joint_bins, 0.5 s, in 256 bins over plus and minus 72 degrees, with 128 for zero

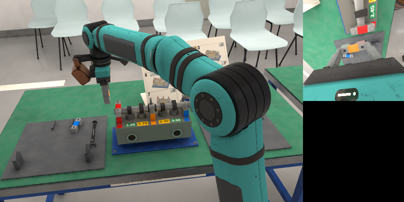R joints -37 10 86 0 84 -61, 626 419 982, 0 1 -100, -99 -14 -1, 72. Camera -269 224 1500, 85 3 -53, 0 -100 -5

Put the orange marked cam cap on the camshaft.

144 115 142 128 127 114 143
